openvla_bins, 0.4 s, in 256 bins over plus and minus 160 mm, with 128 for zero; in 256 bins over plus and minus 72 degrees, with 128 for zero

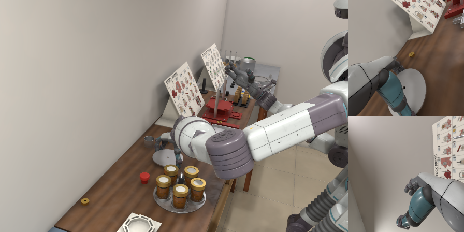R 319 -231 1621, -40 -43 -81, -76 -34 55, 80, tips 21 7 153, 33 108 155, 9 108 155. L -26 193 1548, -13 89 43, 54 43 -73, 119, tips 22 23 145, 30 -135 151, 6 -135 151. Base. Camera 862, 7 -90 -43

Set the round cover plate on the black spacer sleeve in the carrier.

128 128 128 128 128 128 172 128 128 128 128 128 128 128 128 128 138 82 77 127 135 131 255 128 128 128 128 128 128 128 128 128 128 128 128
